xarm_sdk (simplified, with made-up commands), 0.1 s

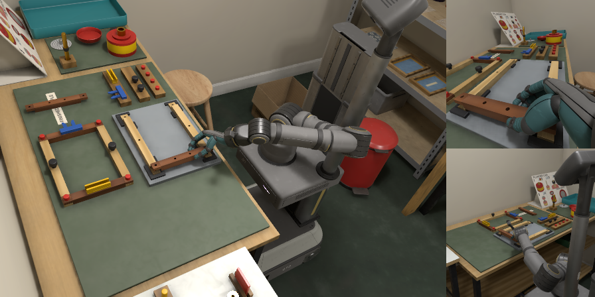R 433 15 56, 76 6 -65, 1 -100 -7, 19, tips 13 24 105, 21 56 105, 5 55 105. Base. Camera 906 766 985, -43 -56 -71, -86 50 13
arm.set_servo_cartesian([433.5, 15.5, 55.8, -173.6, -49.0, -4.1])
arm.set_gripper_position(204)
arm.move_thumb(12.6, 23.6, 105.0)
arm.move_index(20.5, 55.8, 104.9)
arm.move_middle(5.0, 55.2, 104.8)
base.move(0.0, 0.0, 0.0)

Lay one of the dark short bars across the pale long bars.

arm.set_servo_cartesian([436.0, 16.0, 50.6, -173.7, -49.3, -4.0])
arm.set_gripper_position(48)
arm.move_thumb(13.3, 36.9, 101.5)
arm.move_index(19.2, 50.5, 103.2)
arm.move_middle(4.7, 47.6, 101.9)
base.move(0.0, -0.1, 0.0)
